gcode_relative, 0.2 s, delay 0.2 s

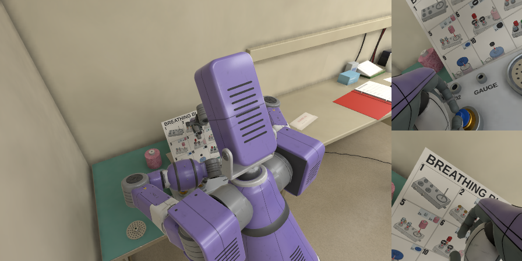R 517 -179 212, -1 0 -100, 94 -34 -1, 13, tips 17 27 107, 17 67 107, 7 44 74, -10 40 66. L 367 -56 82, 3 0 -100, -100 -1 -3, 1, tips 18 -34 106, 19 -56 108, 6 -45 63, -10 -43 56. Base. Camera -171 349 910, 63 -48 -61, -64 -76 -7

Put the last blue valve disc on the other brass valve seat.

T1 G91 G1 X0.0 Y0.0 Z0.0 A0.0 B0.0 C0.0 S12.7
T2 G91 G1 X0.0 Y0.0 Z0.0 A0.0 B0.0 C0.0 S2.7
T2 M100 (thumb) -0.5 2.6 0.5
T2 M100 (index) -0.1 -3.0 0.5
